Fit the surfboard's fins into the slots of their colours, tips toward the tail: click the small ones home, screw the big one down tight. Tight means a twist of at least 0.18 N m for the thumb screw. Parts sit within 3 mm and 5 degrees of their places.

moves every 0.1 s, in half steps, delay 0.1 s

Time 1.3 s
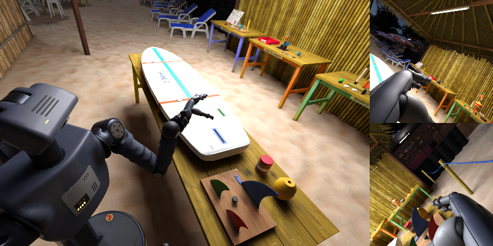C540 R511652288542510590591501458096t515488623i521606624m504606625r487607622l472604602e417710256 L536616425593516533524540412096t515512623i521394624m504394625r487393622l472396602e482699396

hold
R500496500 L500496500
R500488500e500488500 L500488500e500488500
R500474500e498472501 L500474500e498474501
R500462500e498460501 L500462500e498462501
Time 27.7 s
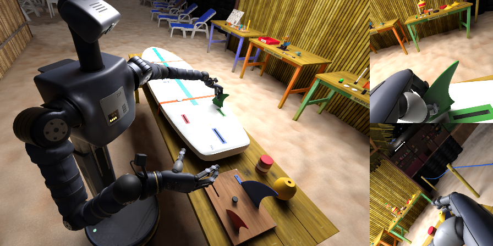C540 R519612342553510584585501447096t515488623i521606624m504606625r487607622l472604602e421670322 L581679546526592472417506445001t515461624i521444627m504446625r487449622l472449609e472625525

L505474469510520497500
L507486454513526496500
L506498446515530493500
L506502444515530493500
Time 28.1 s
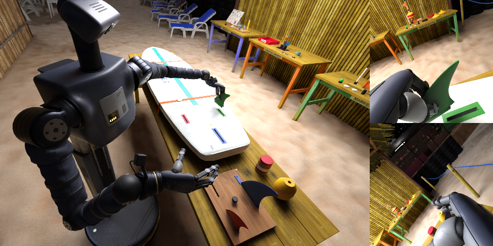C540 R519612342553510584585501447096t515488623i521606624m504606625r487607622l472604602e421670322 L582675539524594476409513460001t516461624i521445626m504446625r487450622l472450609e470624526

L503502451513528496500
L504500459511524496500
L503502470508516498500
L502502479504512499500
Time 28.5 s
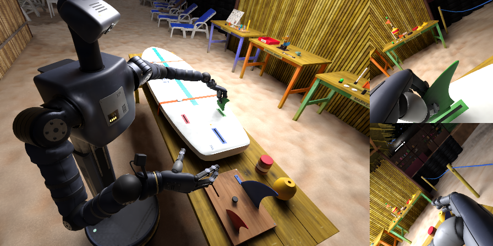C540 R519612342553510584585501447096t515488623i521606624m504606625r487607622l472604602e421670322 L583675529523595480404519479001t516461624i521445626m504446625r487450622l472450609e470625525

L501500489502506499500
hold
hold
L499510498498500494500
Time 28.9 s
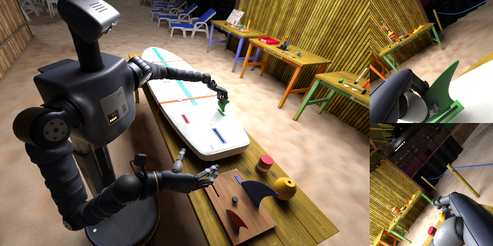C540 R519612342553510584585501447096t515488623i521606624m504606625r487607622l472604602e421670322 L583676527523595481403520483001t516461624i521445626m504446625r487450622l472450609e470626525

L501520496500500492500
L499524498498498494500
L499518498e499504498
L501512496
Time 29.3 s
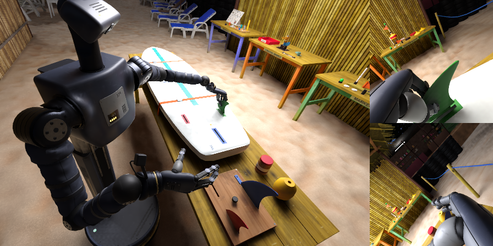C540 R519612342553510584585501447096t515488623i521606624m504606625r487607622l472604602e421670322 L583680527527594480404523482001t516461624i521445626m504446625r487450622l472450609e469629524

L502508493
L500504492t500485495m500503499
L498500488
L500500487501500502500
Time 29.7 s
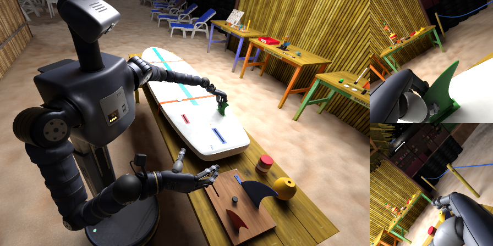C540 R519612342553510584585501447096t515488623i521606624m504606625r487607622l472604602e421670322 L583681525527594480404523482001t515462625i521445626m504446625r487450622l472450609e469629524

L503500489499500504500
L510500493493498513500
L519502500488496521500
L521504508482496522500
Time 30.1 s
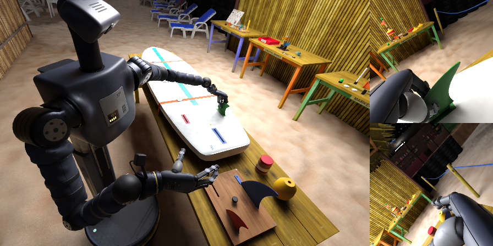C540 R519612342553510584585501447096t515488623i521606624m504606625r487607622l472604602e421670322 L585682523521595477403516481001t515462625i521445626m504446625r488450622l472450609e471628524

L519506513479498519500
L509506514480500508500
L500506513483500499500
L494512508491500497500
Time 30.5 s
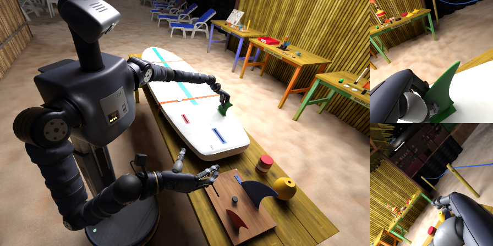C540 R519612342553510584585501447096t515488623i521606624m504606625r487607622l472604602e421670322 L587683525511592464402503478001t515462625i521445626m504447625r488450622l472450609e482627521

L497512505
hold
L500502500
hold
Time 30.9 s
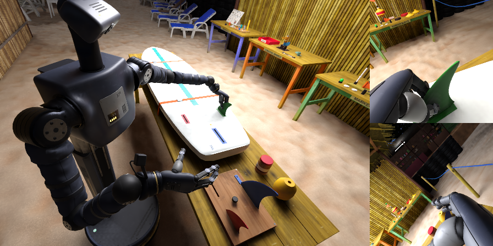C540 R519612342553510584585501447096t515488623i521606624m504606625r487607622l472604602e421670322 L587685526512591461402504478001t515462625i521445626m504447625r488450622l472450609e482629519

hold
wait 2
L500508500t501475489i499518492m500504498r501504498
L500516500t503464481i498524488m500508496r501505497
L499522498t503463480
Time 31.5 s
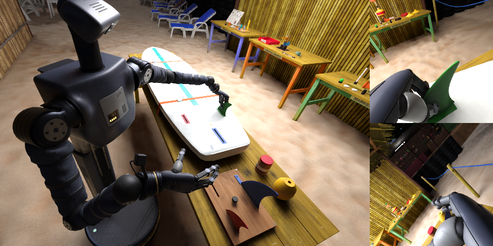C540 R519612342553510584585501447096t515488623i521606624m504606625r487607622l472604602e421670322 L587685526512591461402504478001t516462625i523445626m504447625r488450622l472450609e482630519

L499530498498500501500
L499536498
L500538500t504462479i497523489m501508496r501504498
L500524500
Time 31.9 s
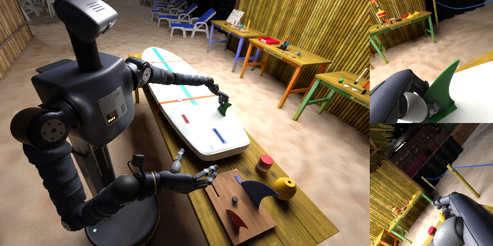C540 R518612342553510584585500447096t515488623i521606624m504606625r487607622l472604602e421670322 L587686526514591460403505478000t516461624i522446626m504448624r488450621l472450609e483631518

L499510498
L499498498
L499490498
L499488498
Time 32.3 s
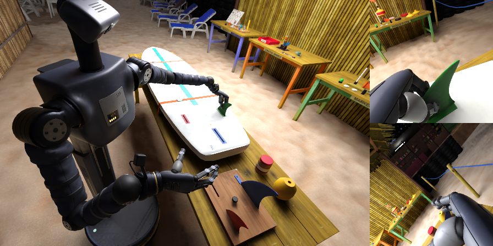C540 R519612342553510584585501447096t515488623i521606624m504606625r487607622l472604602e421670322 L587686527513591460402504478000t517461624i522445626m504447625r488450621l472450609e482630519

hold
hold
L501492497t502480491i498512495m500505497r500502499
L501494497t501500500i500501500m500501500r500501500
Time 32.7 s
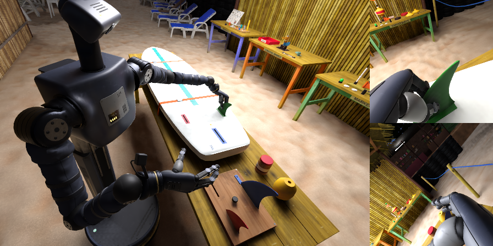C540 R519612342553510584585501447096t515488623i521606624m504606625r487607622l472604602e421670322 L587686526512591460402503478000t516461624i522445626m504447625r488450621l472450609e482630519

L499496498t500501500i500498500m500498500r500498500l500498500
L499496498t500502500i500497500m500497500r500497500l500497500
Lt500502500i500496500m500496500r500495500l500495500
Lt500506499i500492499m500493500r500491500l500491500
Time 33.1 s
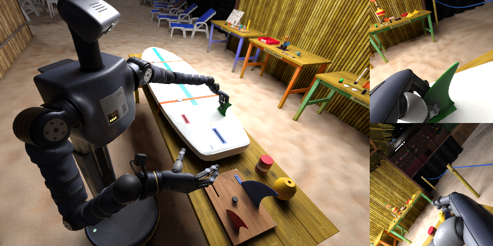C540 R519612342553510584585501447096t515488623i521606624m504606625r487607622l472604602e421670322 L587685526513591460403504478005t516464625i522442626m504445625r488447621l472448609e482630519

Li500495499r500491500l500489500
Lt499503500i499497499m500496500
Li499500500l500495500
hold
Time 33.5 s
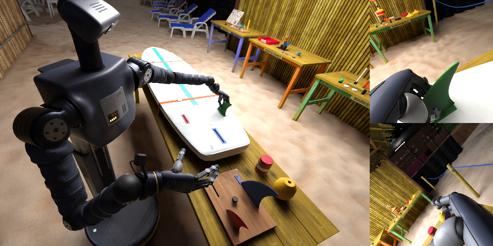C540 R519612342553510584585501447096t515488623i521606624m504606625r487607622l472604602e421670322 L587685526512591460402504478016t515469624i522437625m504438625r488438621l472437609e482630519

L498490501t500508500i500493500m500491500r500491500l500491500
L497470505t500511500i500490500m500489500r500489500l500489500e492478515
L498446507
L495426506
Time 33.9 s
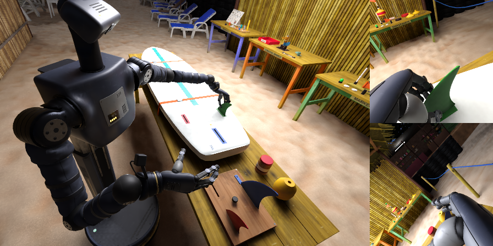C540 R519612342553510584585501447096t515488623i521606624m504606625r487607622l472604602e421670322 L587681527512591461403504478032t515477625i521429626m504429625r488429622l472427610e481628520

L492416488
L489416457r500499500
L488434428
L487460405
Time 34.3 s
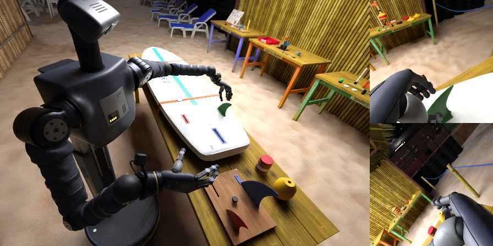C540 R519612342553510584585501447096t515488623i521606624m504606625r487607622l472604602e422670322 L585664522513591461403504478037t515480625i521427626m504427625r488426622l472425609e477620526

L488484393
L491500390497500499500e493494504
L493508389
L490514388
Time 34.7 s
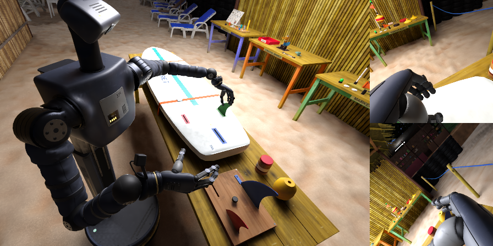C540 R519612342553510584585501447096t515488623i521606624m504606625r487607622l472604602e422670322 L583661499513591461403504478038t515480625i521427626m504427625r488426622l472425609e473619527

L490514388497500499500
L491516390
L491516390497500499500
L491516390497500499500
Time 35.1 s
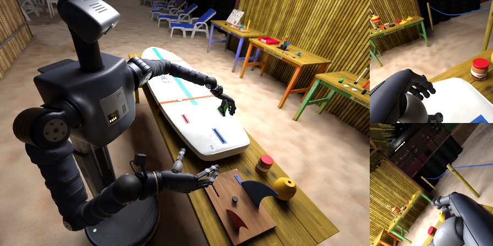C540 R519612342553510584585501447096t515488623i521606624m504606625r487607622l472604602e422670322 L581664475514591460403505478038t515480625i521427626m504427625r488426622l472425609e477617526

L491516392497500499500
L491514392497500499500
L490516388
L490516388
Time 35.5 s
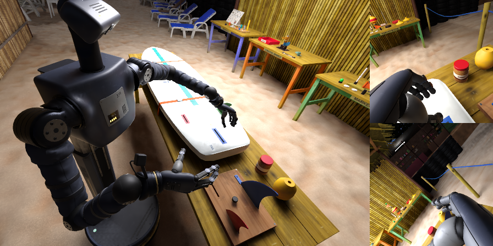C540 R519612342553510584585501447096t515488623i521606624m504606625r487607622l472604602e422670322 L579667452515590459403506478038t515480625i521427626m504427625r488426622l472425609e485624521

L490516388497502499500
L490516388
L491516390499500498500
L491514390499500498500
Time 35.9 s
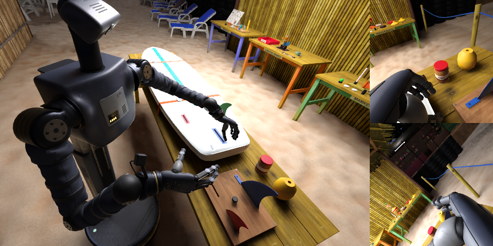C540 R519612342553510584585501447096t515488623i521606624m504606625r487607622l472604602e422670322 L577671427515589458403506479038t515480625i521427626m504427625r488426622l472425609e492641506

L489514390497500499500
L491516390
L491516390499500498500
L491516390499500498500e518528409
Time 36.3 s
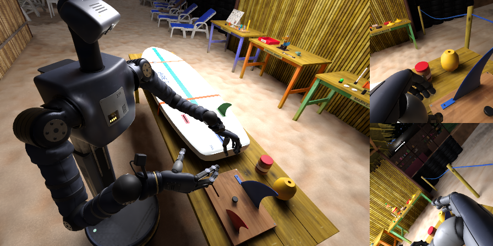C540 R519612342553510584585501447096t515488623i521606624m504606625r487607622l472604602e422670322 L575674404516589457403507478038t515480625i521427626m504427625r488426622l472425609e497653486

L489516390497500499500e514522410
L489516390497500499500e511518408
L491516390
L491516390499500498500
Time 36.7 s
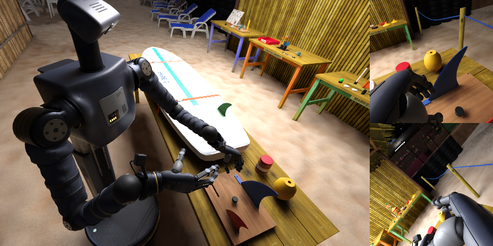C540 R519612342553510584585501447096t515488623i521606624m504606625r487607622l472604602e421670322 L573678380517588456403507478038t515480625i521427626m504427625r488426622l472425609e500659466

L490520394
L491522398497500499500
L492524408e500494427
L491526425499500498500
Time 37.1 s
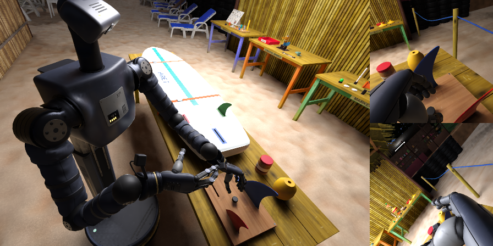C540 R519612342553510584585501447096t515488623i521606624m504606625r487607622l472604602e421670322 L571682357517588455403508478038t515480625i521427626m504427625r488426622l472425609e501660446

L495528449499500498500
L497526470
L500520485
hold
